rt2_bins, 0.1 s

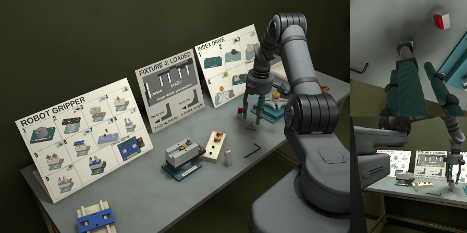R 532 -368 69, 0 0 -100, 93 -37 0, 55. Base. Camera -95 592 884, 61 -52 -59, -65 -76 -1

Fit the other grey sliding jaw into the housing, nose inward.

0 128 128 124 128 128 121 173 128 128 128
